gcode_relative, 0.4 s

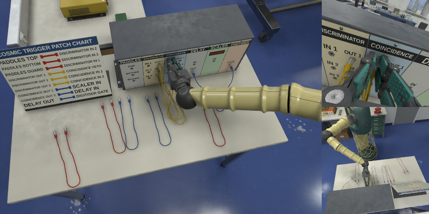R 990 -517 198, 82 -46 -34, -49 -87 0, 11. Camera 594 -68 989, 31 -31 -90, -67 -74 2

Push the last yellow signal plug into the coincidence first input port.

G91 G1 X-3.9 Y1.2 Z-0.2 A-0.1 B0.2 C0.1 S0.0
